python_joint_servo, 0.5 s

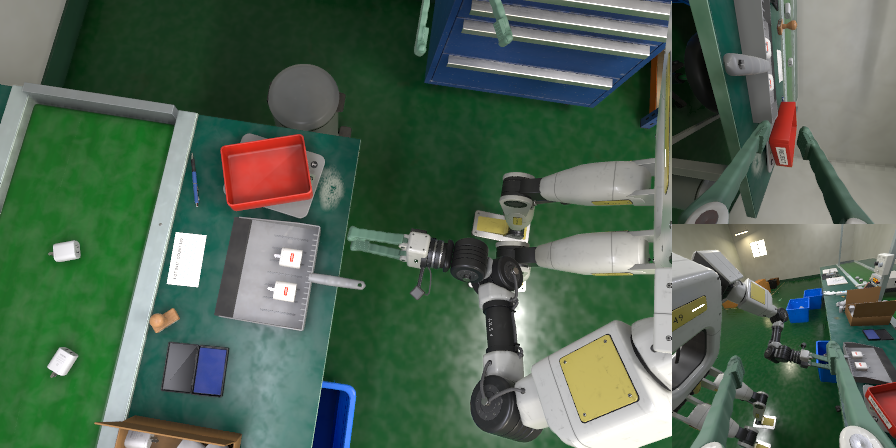R joints 96 48 -39 113 -65 42 -112, 467 -107 450, -25 91 -33, 97 26 -3, 124. L joints 64 33 -101 109 83 -38 -81, 586 177 93, 98 -7 -20, 18 -21 96, 42. Torso joints 415. Camera 605 363 1157, 3 -20 -98, -99 -15 0
right.servo_j([1.670, 0.838, -0.678, 1.968, -1.139, 0.736, -1.950])
right.gripper.move(0.124)
left.servo_j([1.112, 0.571, -1.771, 1.903, 1.450, -0.664, -1.414])
left.gripper.move(0.042)
torso.move(0.415)

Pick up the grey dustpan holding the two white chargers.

left.servo_j([0.867, 0.536, -1.580, 1.730, 1.400, -0.375, -1.165])
